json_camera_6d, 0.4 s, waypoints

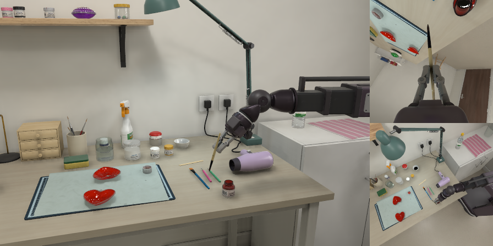R 104 77 988, -67 75 0, 62 56 -56, 6. Camera 508, 0 -96 -26
{"arm": {"position": [0.104, 0.077, 0.988], "rotation": [0.418, 0.369, 0.830, 0.617, 0.555, -0.558], "gripper": 0.006}}

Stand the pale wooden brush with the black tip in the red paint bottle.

{"arm": {"position": [0.148, 0.075, 0.994], "rotation": [0.623, 0.579, 0.526, 0.441, 0.295, -0.847], "gripper": 0.000}}
